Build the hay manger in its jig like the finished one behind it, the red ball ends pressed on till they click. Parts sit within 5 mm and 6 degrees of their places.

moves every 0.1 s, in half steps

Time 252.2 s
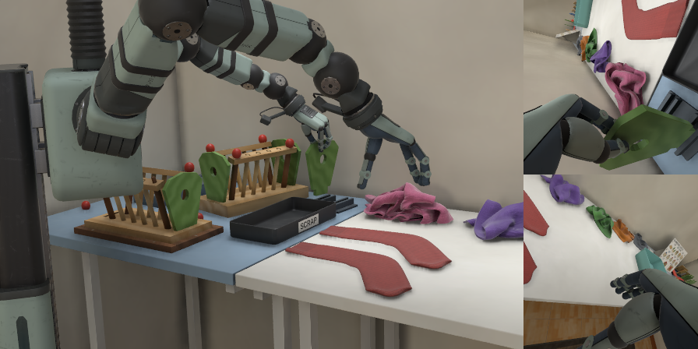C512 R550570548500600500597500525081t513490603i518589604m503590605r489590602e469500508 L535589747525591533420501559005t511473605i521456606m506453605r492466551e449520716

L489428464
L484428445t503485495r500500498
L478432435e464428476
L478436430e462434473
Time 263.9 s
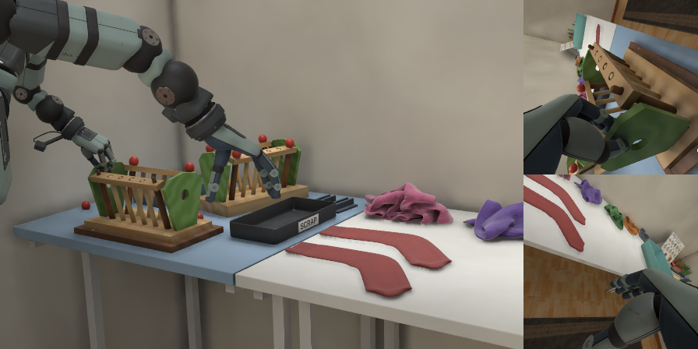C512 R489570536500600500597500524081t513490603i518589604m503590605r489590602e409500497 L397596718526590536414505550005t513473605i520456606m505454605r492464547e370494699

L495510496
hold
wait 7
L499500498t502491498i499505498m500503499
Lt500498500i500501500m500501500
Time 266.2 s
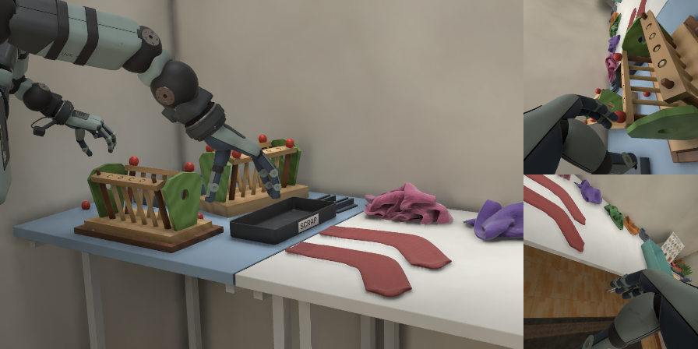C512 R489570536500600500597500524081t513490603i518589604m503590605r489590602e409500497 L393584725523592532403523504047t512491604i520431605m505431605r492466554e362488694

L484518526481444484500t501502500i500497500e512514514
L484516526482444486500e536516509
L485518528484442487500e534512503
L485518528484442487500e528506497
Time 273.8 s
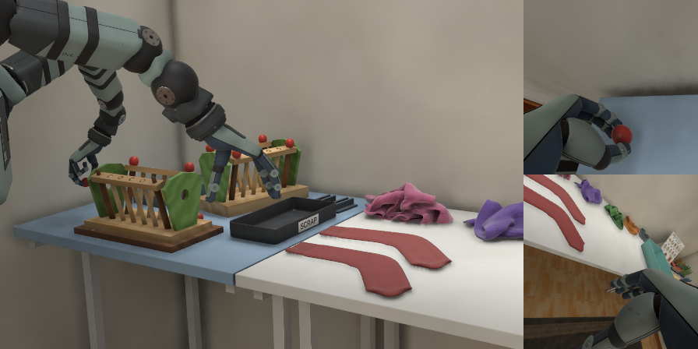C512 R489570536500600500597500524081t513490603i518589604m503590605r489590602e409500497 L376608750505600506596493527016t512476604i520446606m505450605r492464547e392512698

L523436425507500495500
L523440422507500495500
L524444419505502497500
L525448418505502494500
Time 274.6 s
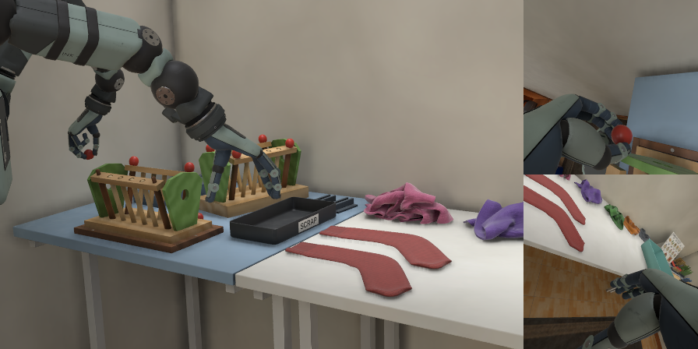C512 R489570536500600500597500524081t513490603i518589604m503590605r489590602e409500497 L387584717512598516596484524016t512476604i520446606m505450605r492464547e385482667

L529478416505502494500
L527494427505502494500
L520518459
L511534492
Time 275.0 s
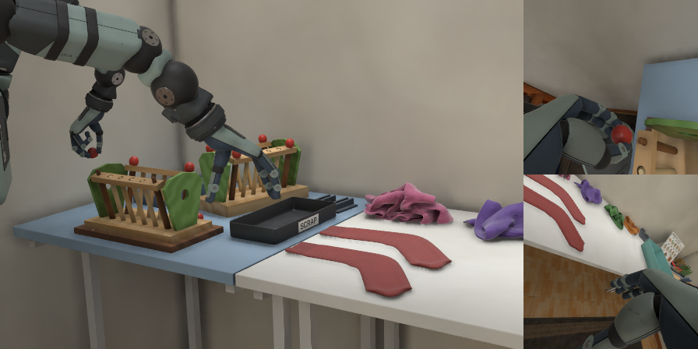C512 R489570536500600500597500524081t513490603i518589604m503590605r489590602e409500497 L393581700517596521595479521016t512476604i520446606m505450605r492464547e381478657

L505528507500500500500
hold
Lt502489497m500503499
L497500500
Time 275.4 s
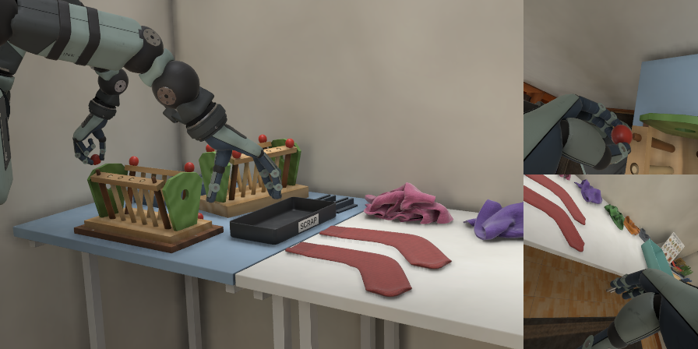C512 R490570536500600500597500524081t513490603i518589604m503590605r489590602e409500497 L394584701516596521595479521016t513476604i520446606m505450605r492464547e383480659

hold
L498508504
L496512505
L496512505498500501500
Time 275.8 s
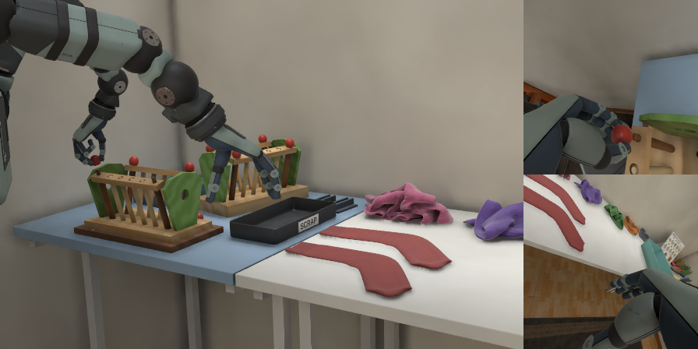C512 R489570536500600500597500524081t513490603i518589604m503590605r489590602e409500497 L394585701517596521595479521016t513476604i520446606m505450605r492464547e384480660

L495512503
L495514503
L497514502
L500514503
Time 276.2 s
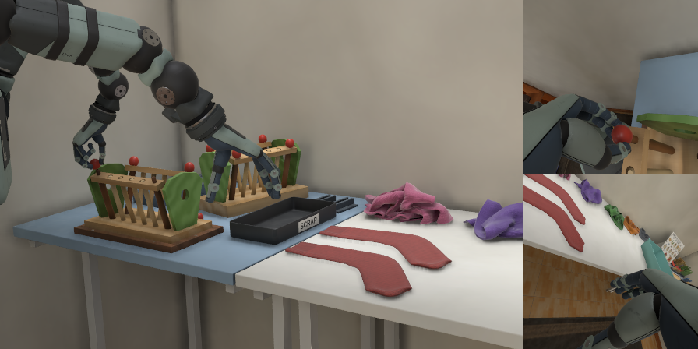C512 R489570536500600500597500524081t513490603i518589604m503590605r489590602e409500497 L394587701516597520596480521016t513476604i520446606m505450605r492464547e386481661

L500514503
L500512503
L500512503
L500514503
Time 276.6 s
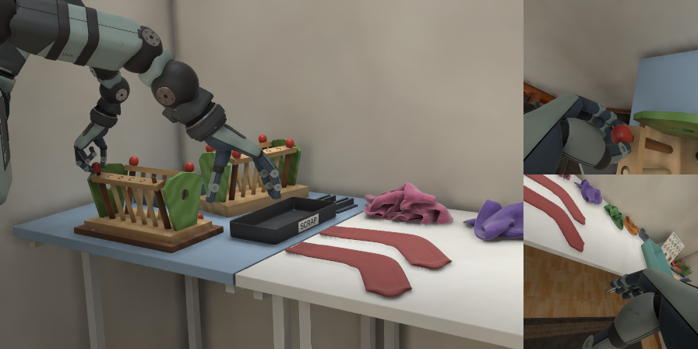C512 R489570536500600500597500524081t513490603i518589604m503590605r489590602e409500497 L394590702516597521596480521016t513476604i520446606m505450605r492464547e387483663

L500512503
L498508501
hold
hold
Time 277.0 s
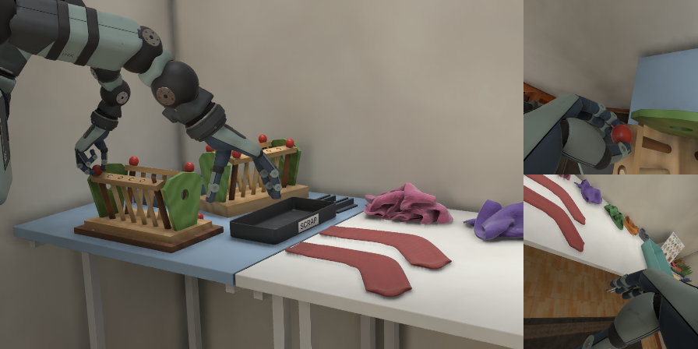C512 R489570536500600500597500524081t513490603i518589604m503590605r489590602e409500497 L395591702516597521596480521016t513476604i520446606m505450605r492464547e388484664

Lt501495499i499504499m500502500
Lt499500500i500501500m500499500
Lt500501500i500499500
Li500499500
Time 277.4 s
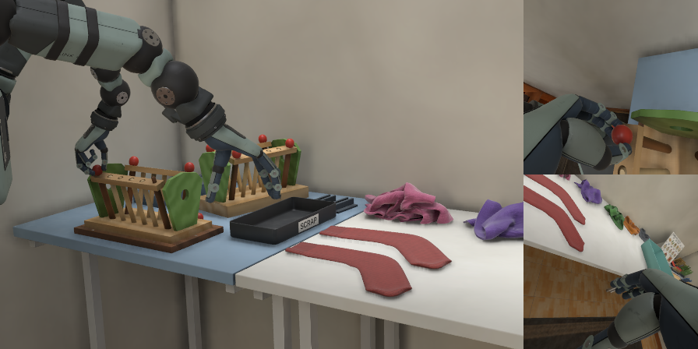C512 R489570536500600500597500524081t513490603i518589604m503590605r489590602e409500497 L395591702516597521596480521018t513478604i520445606m505449605r492464547e388484664

Lt500501500i500499500m500499500
Li500498500m500498500
Lt500505500i500495500m500495500
Lt500507500i500493500m500490500r500501504
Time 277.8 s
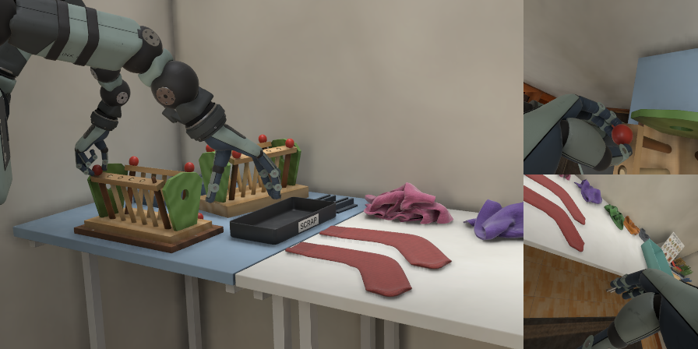C512 R489570536500600500597500524081t513490603i518589604m503590605r489590602e409500497 L395592702516597521596480521021t513479604i520444606m505448605r492464547e388484664

Lt500505500
Lt500502500r500501504
Lr500501505
hold
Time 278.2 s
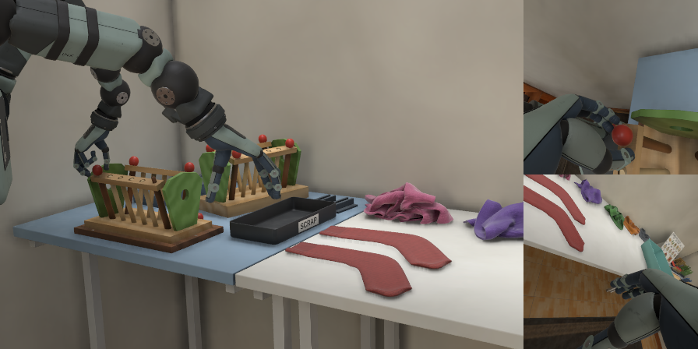C512 R489570536500600500597500524081t513490603i518589604m503590605r489590602e409500497 L395592702516597521596480521034t513484604i520437606m505438605r492465551e388484664

L498500501r500501504
L497498500i500501499
L496492498
L493484497
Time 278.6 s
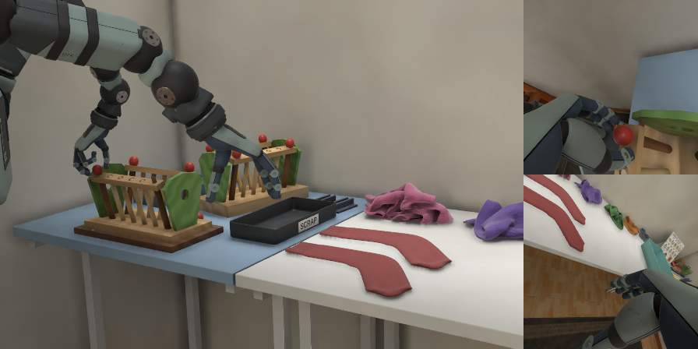C512 R489570536500600500597500524081t513490603i518589604m503590605r489590602e409500497 L395590702516597520596480521033t513484604i520438605m505438605r492466555e387483663

L499478498
L508476501498500501500
L515482504
L521488509
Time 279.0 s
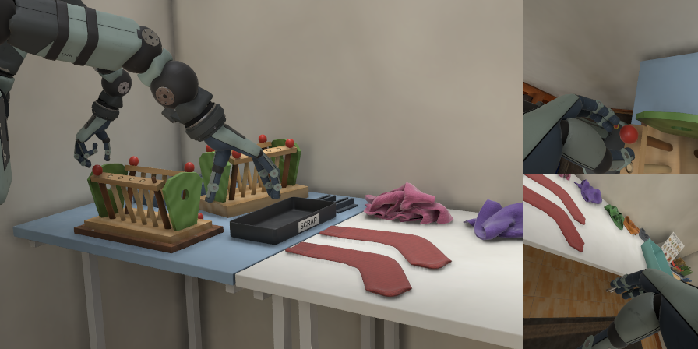C512 R489570536500600500597500524081t513490603i518589604m503590605r489590602e409500497 L396586702515597520596480521033t513484604i520438605m505438605r492466555e385481661

L516494508
L506498505
hold
hold
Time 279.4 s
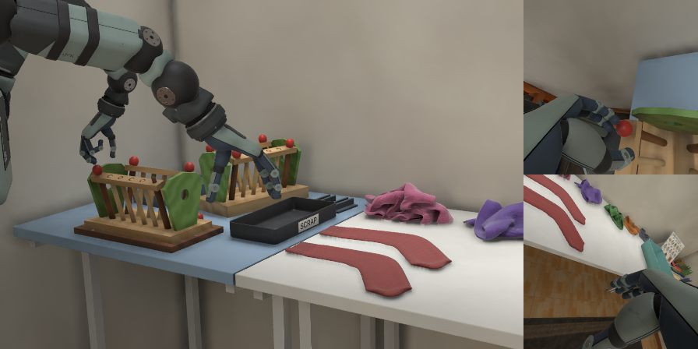C512 R490570536500600500597500524081t513490603i518589604m503590605r489590602e409500497 L399584703515597520596480522033t513484604i520438605m505438605r492466555e386482661

hold
hold
L498504501
L497504502
L497504502
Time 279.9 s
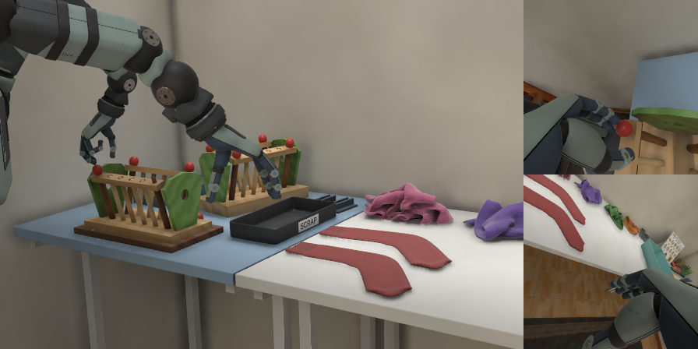C512 R489570536500600500597500524081t513490603i518589604m503590605r489590602e409500497 L399584703515597520596480521033t513484604i520438605m505438605r492466555e386482661

hold
hold
L500510500
L501516502
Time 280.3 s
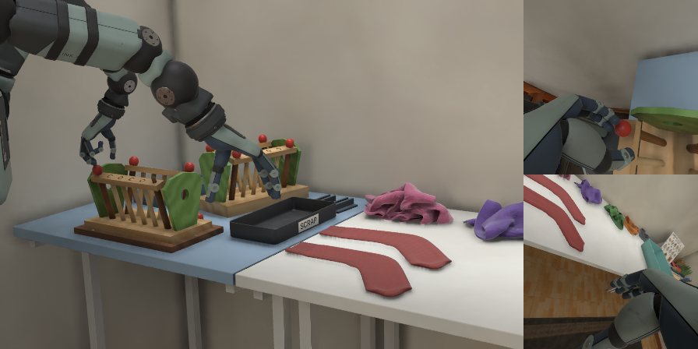C512 R489570536500600500597500524081t513490603i518589604m503590605r489590602e409500497 L399586703515597520596480521033t513484604i520438605m505438605r492466555e386482661

L501518502
L501516502
L502520503i500499501
L505524507499500498500m500498501
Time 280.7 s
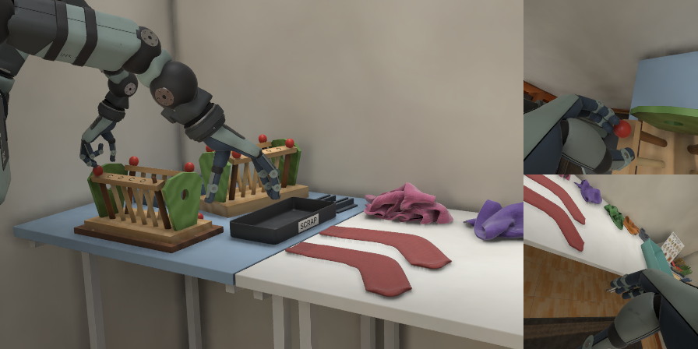C512 R489570536500600500597500524081t513490603i518589604m503590605r489590602e409499497 L399586703514597520596481522032t513484604i520439604m505440604r492466555e388483662

L506528508
L504524509i500500501
L503516505
L501512502i499504500
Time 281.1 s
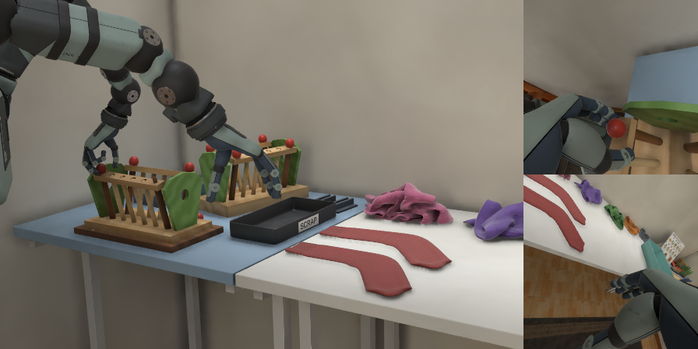C512 R489570537500600500597500524081t513490603i518589604m503590605r489590602e409500497 L400591704515597520596481522036t513484604i521434606m505437605r492466555e390485665

Li499505499m500501500
L500502500i499506499
L499488498m500501500
L497474495i499506499
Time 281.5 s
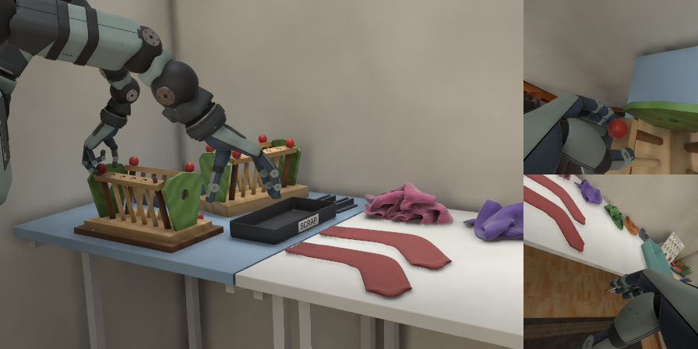C512 R489570536500600500597500524081t513490603i518589604m503590605r489590602e409500497 L399590704515597520596481522035t513484604i520435606m505437605r492466555e390485665

L495466493i499507499
L494470492
L497482495
Li500499500
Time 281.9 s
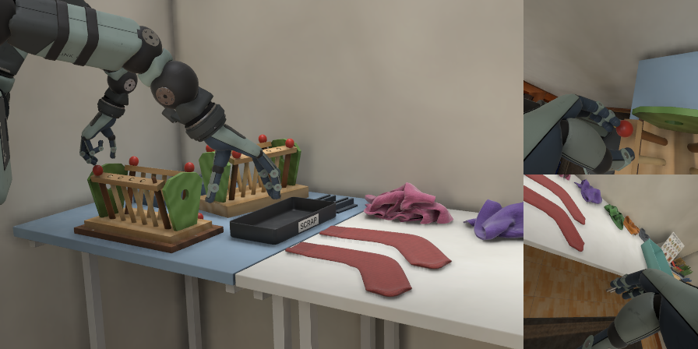C512 R489570536500600500597500524081t513490603i518589604m503590605r489590602e409500497 L399584703515597520596480522032t513484604i519442605m505438605r492466555e386482661

L497502502i501497500
hold
hold
Li500499500
hold
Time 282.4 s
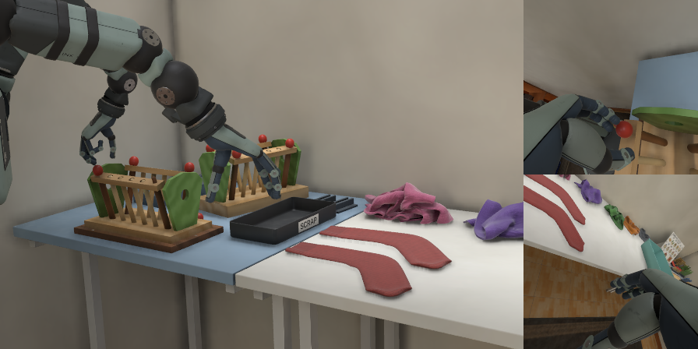C512 R489570536500600500597500524081t513490603i518589604m503590605r489590602e409500497 L399584703515597520596480522033t513484604i520438605m505438605r492466555e386482661

L497500500
hold
hold
hold
L501512502
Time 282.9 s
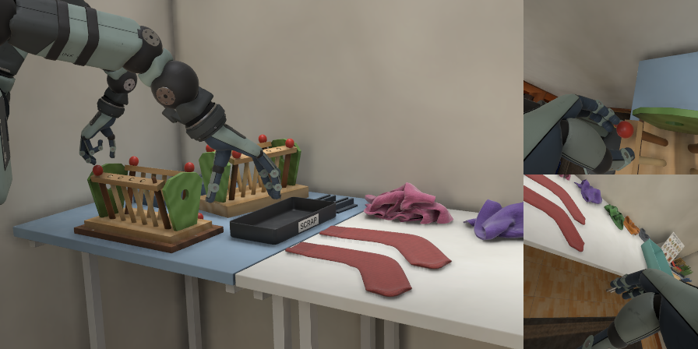C512 R489570536500600500597500524081t513490603i518589604m503590605r489590602e409500497 L399584703515597520596481522033t513484604i520438605m505438605r492466555e386481661

L503520505
L503520505
L501516504
L501518504
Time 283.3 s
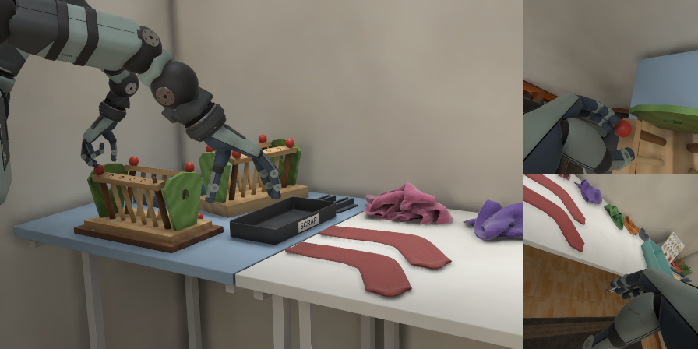C512 R489570536500600500597500524081t513490603i518589604m503590605r489590602e409499497 L399586703515597520596481522033t513484604i520438605m505439605r492466555e388483663

L502522506i500499501m500498501
L504526509
L503524510
L501516504i499503500
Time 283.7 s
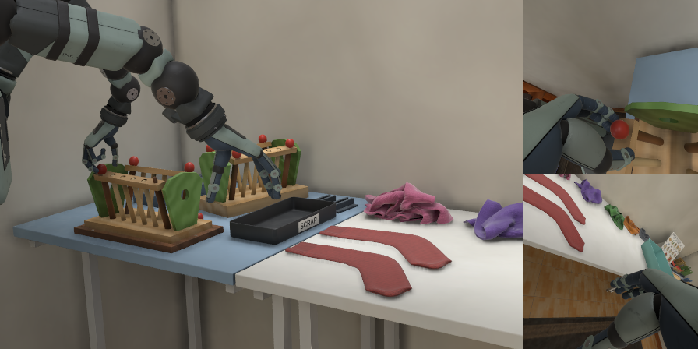C512 R490570537500600500597500524081t513490603i518589604m503590605r489590602e409500497 L400590704515597520596481522036t513484604i521434606m505437606r492466555e390485665

L500512500
L500512500i499505500m500501499
L501514502
Li499505500m500501500
